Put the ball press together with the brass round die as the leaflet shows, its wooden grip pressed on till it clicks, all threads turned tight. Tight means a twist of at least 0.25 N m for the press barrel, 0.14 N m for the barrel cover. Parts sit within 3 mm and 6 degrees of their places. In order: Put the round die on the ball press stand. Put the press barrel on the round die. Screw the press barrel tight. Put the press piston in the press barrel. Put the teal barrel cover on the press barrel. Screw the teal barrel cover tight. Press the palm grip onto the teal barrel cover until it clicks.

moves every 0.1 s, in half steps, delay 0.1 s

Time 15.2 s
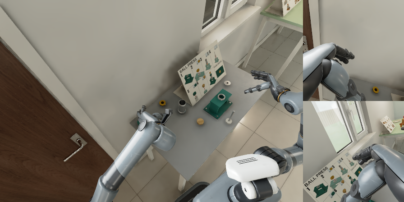C554 R602677393430552548550489586096t517487622i529606624m506607625r482607621e661731321 L483676355528565570594495466096t517513622i529394624m506393625r482393621e434677257

hold
Rm500498500
Rm500481499r501490501
Rm500456486r504458495
Ri500499500m500444464r505437468
Rm500457457r504447448
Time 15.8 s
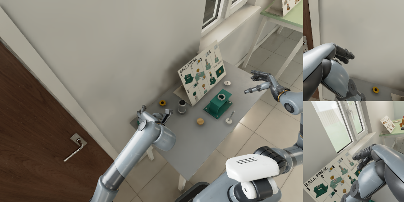C554 R602677392430552548550489586086t517487622i529606624m506575618r484579621e661731321 L483676355528565570594495466096t517513622i529394624m506393625r482393621e434677257

Rm500480468r501475453
hold
Rm500498494
Rm500500495r500500497
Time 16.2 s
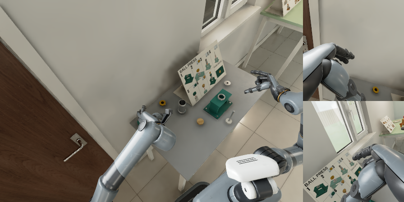C554 R602677392430552548550489586070t517487622i529605624m506544579r487540569e661731321 L483676355528565570594495466096t517513622i529394624m506393625r482393621e434677257

L486500491
L462500476
L439500459
L424500445
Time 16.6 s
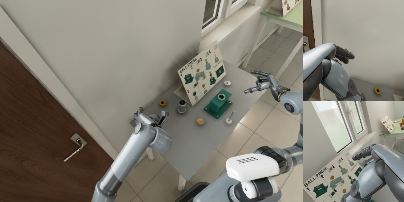C554 R602677393430552548550489586070t517487622i529605624m506544575r487540567e661731321 L478676352528565570594495466096t517513622i529394623m506393625r482393621e433678252

L416500442
L414500441
L421500447498500500500
L434502454e599416376
